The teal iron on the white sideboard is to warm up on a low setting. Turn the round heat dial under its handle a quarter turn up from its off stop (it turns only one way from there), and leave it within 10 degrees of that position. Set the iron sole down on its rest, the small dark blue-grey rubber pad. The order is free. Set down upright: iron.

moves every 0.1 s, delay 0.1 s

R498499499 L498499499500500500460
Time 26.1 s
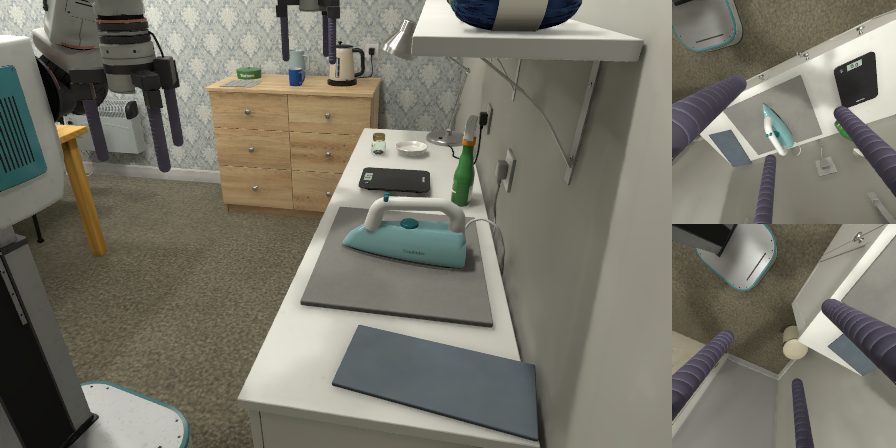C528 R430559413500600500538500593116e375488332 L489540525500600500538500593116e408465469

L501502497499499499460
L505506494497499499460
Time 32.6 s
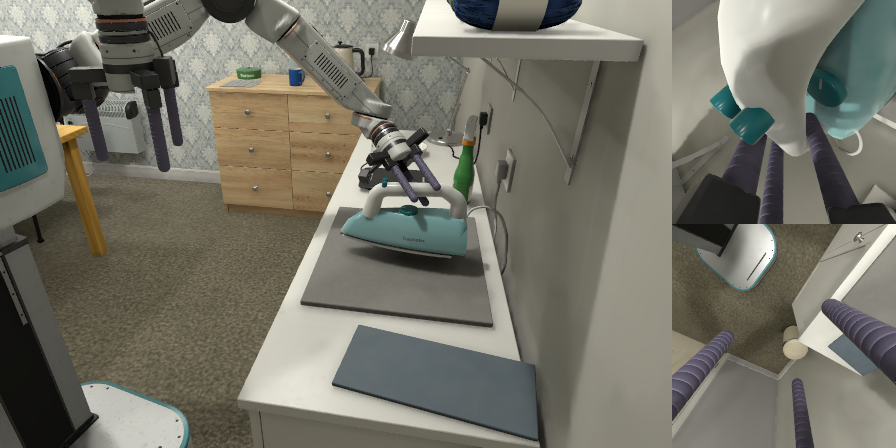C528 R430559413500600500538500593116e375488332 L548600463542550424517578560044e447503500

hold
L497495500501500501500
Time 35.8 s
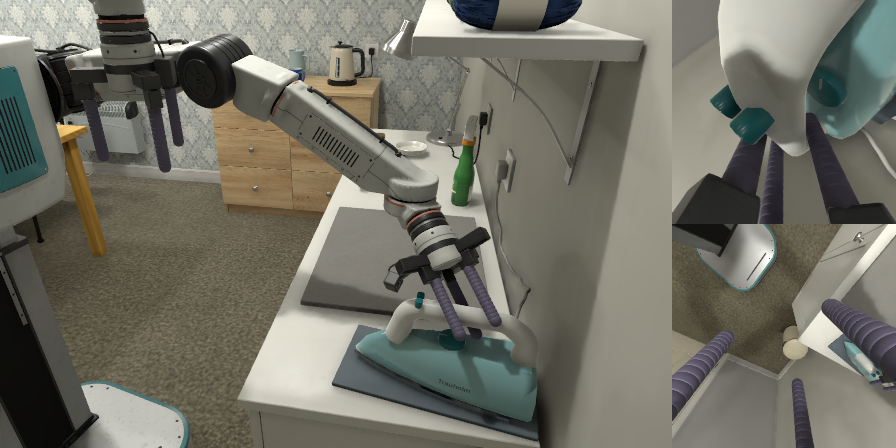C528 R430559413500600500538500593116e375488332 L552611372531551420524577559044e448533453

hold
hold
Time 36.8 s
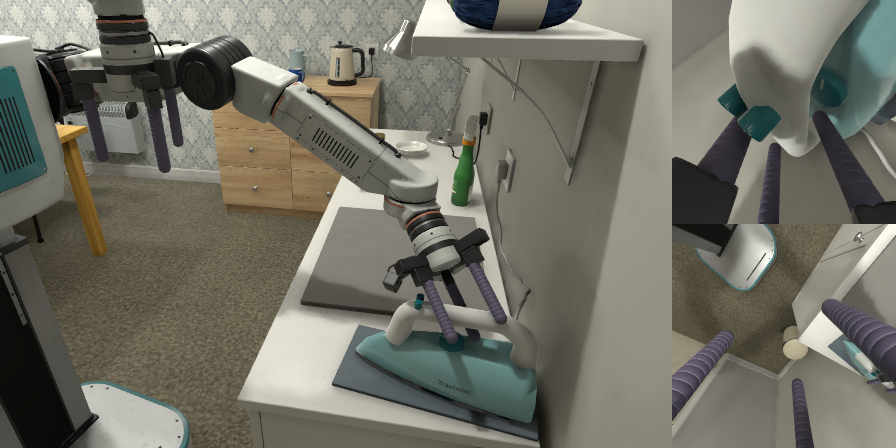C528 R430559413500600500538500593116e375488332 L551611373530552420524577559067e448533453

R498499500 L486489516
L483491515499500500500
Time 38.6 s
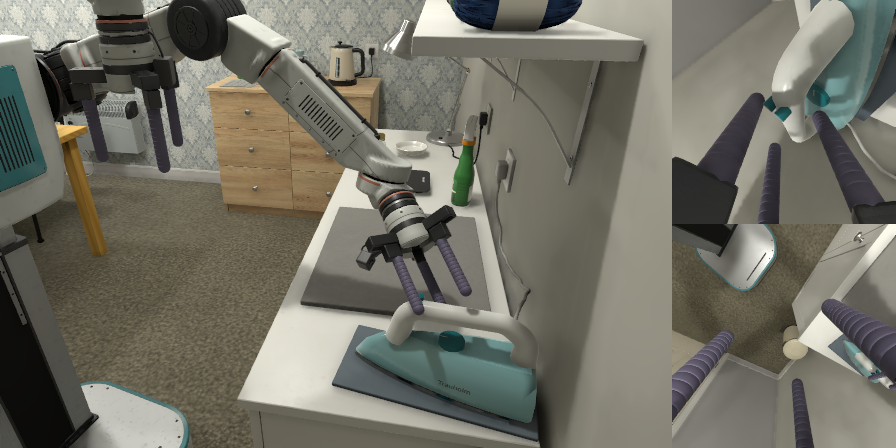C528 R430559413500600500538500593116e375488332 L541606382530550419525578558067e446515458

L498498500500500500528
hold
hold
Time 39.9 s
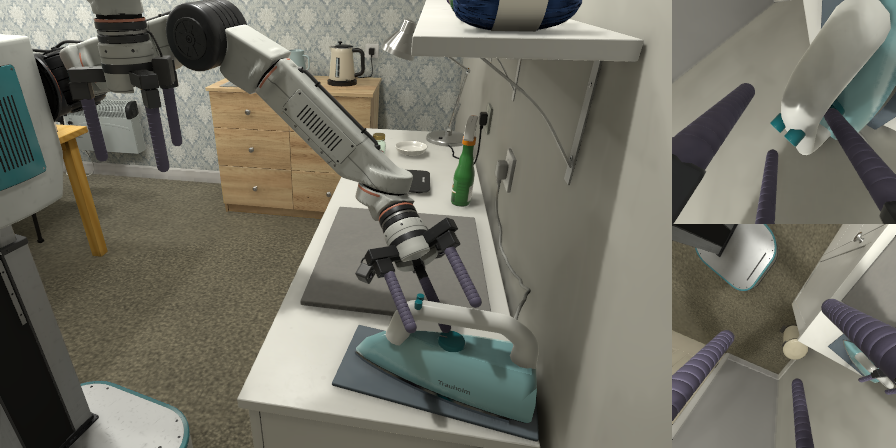C528 R429559413500600500538500593116e375488332 L540608376530549418526578557094e446519456

L502517501
L504517501
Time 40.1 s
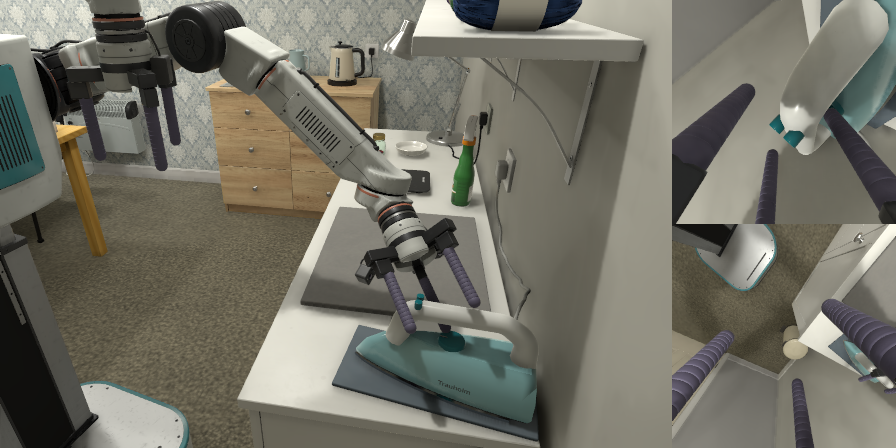C528 R429559414500600500538500593116e375488332 L540609376531549418527578557093e446520456

L506516501
L507516500
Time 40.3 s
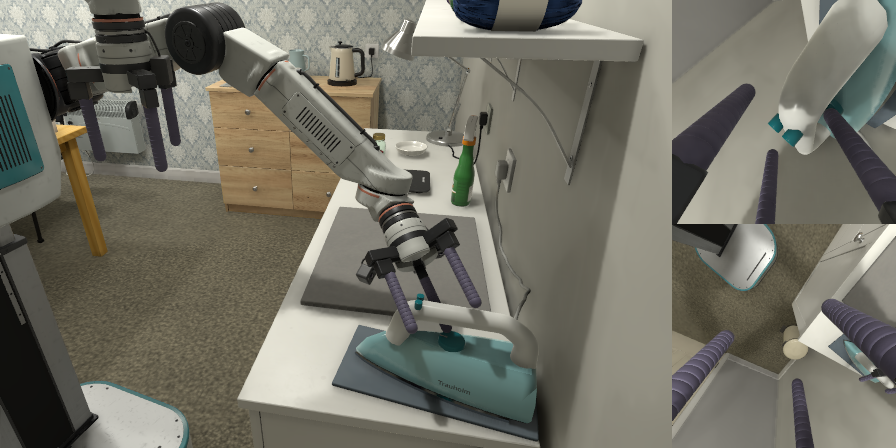C528 R429559413500600500538500593116e376488332 L541609376531550419527577557093e447521456

L506515498
L504514497
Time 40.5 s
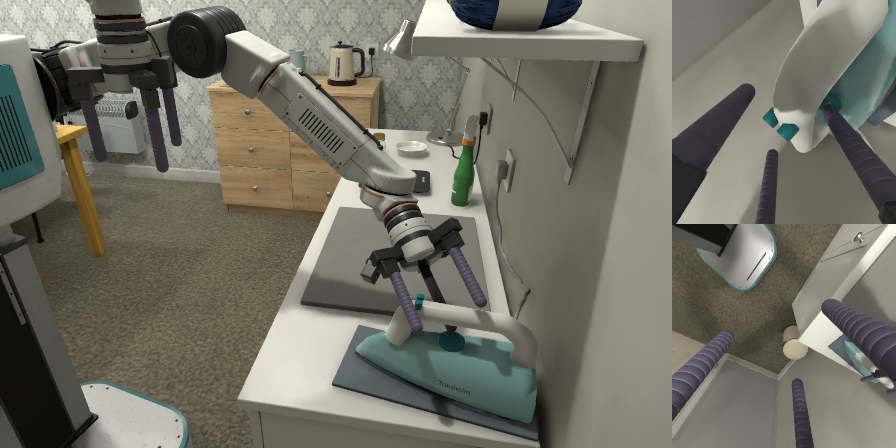C528 R429559413500600500538500593116e376488332 L543609376531550419527577558093e447522456

L503513497
L502512496
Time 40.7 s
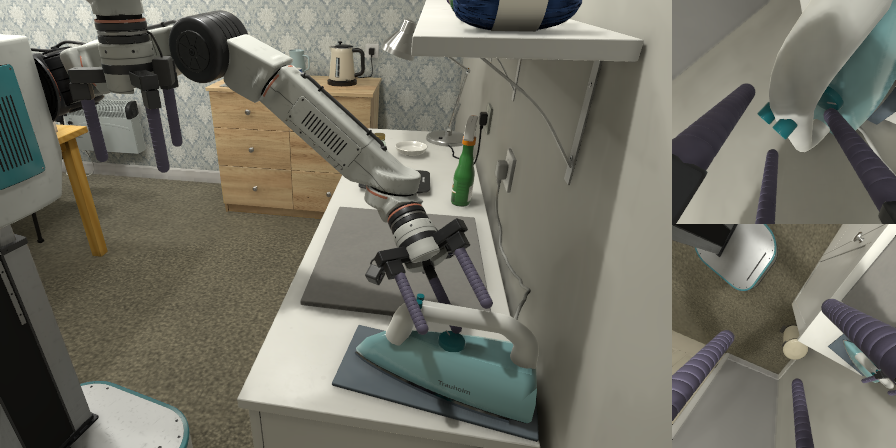C528 R429559413500600500538500593116e376488332 L545609375531550419527577558093e447524455

L502511496
hold
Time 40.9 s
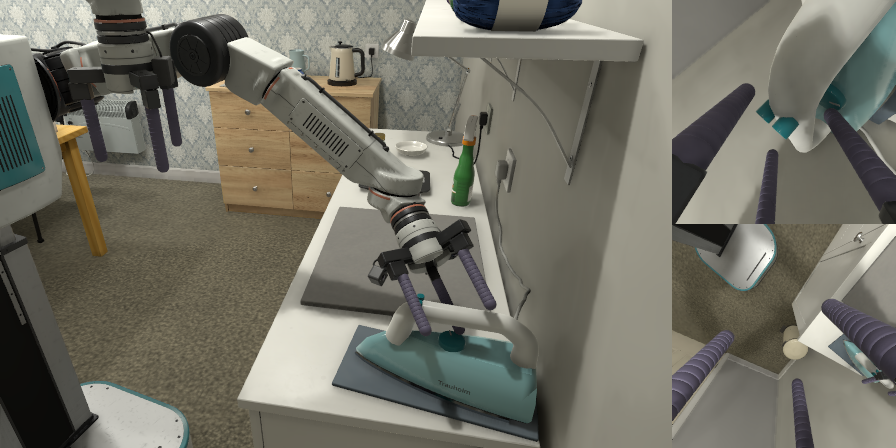C528 R429559413500600500538500593116e376488332 L545609374531550419527577558093e448525455

L499511499
hold
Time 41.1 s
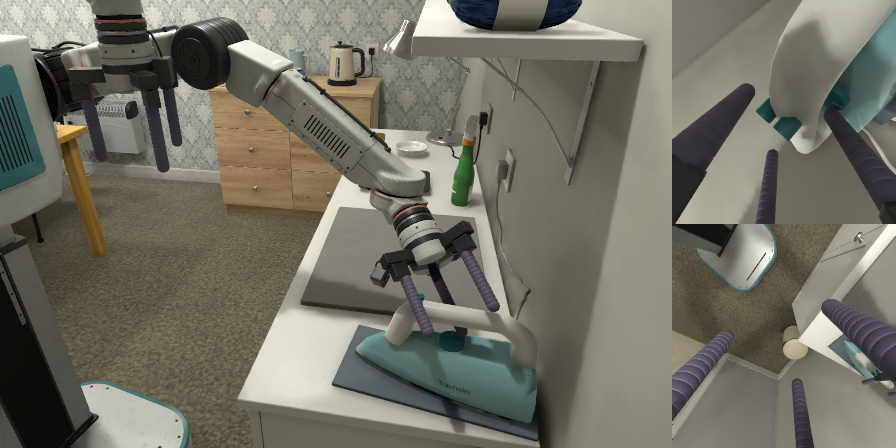C528 R429559413500600500538500593116e375488332 L546609373530550419527577557093e448526455

hold
hold
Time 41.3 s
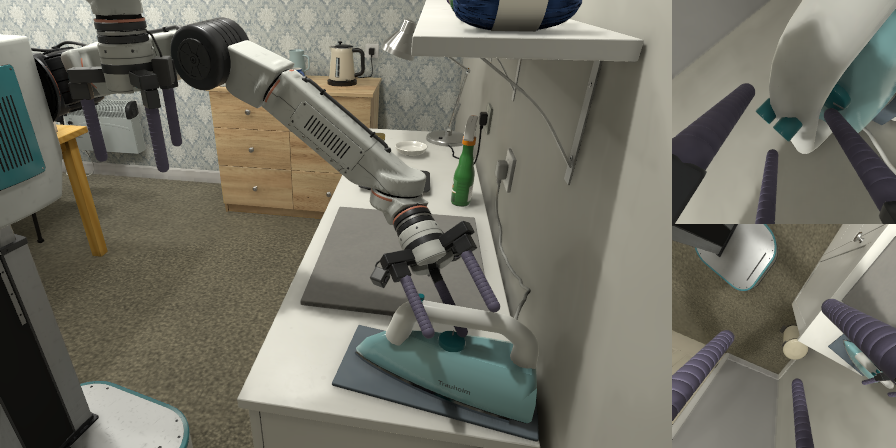C528 R429559413500600500538500593116e375488332 L546609373530550419527578557093e448526455

L498507501e500508497
L498503501
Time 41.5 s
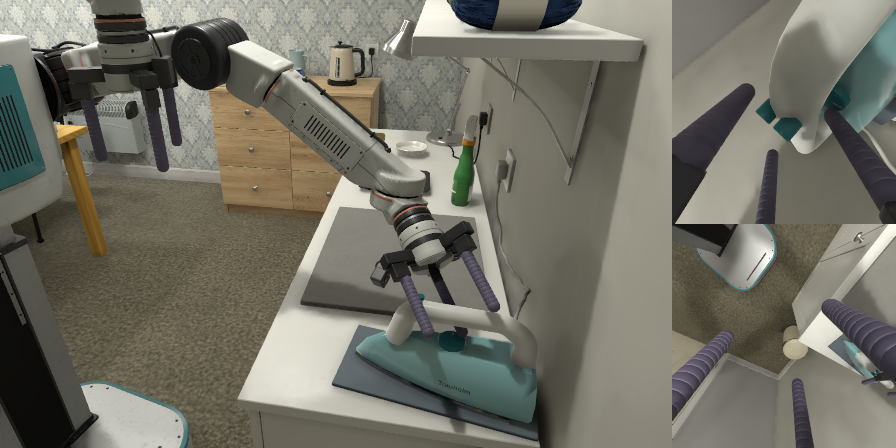C528 R429559413500600500538500593116e375488332 L546609373530550419526578557094e448526455

L498499500
L498496502
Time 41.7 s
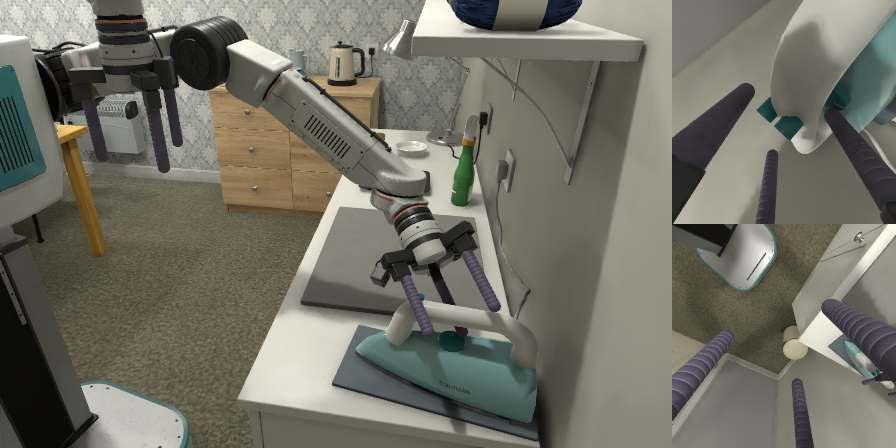C528 R430559413500600500538500593116e375488332 L546608373530550419526578557094e447526454

L496495507
L493494513
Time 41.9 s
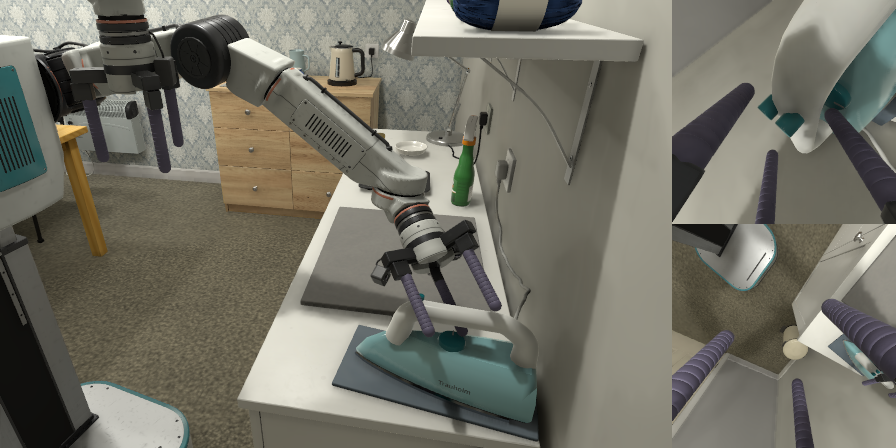C528 R430559413500600500538500593116e375488332 L546608374530550419525578557095e447525454

L490491520
L488489528
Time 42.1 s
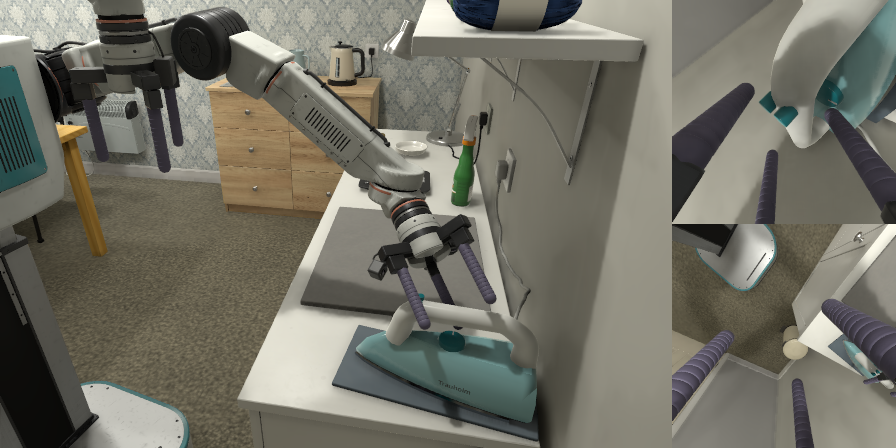C528 R430559413500600500538500593116e375488332 L545607377530550419525578557095e447522456

L487481532
L487475531e494472513
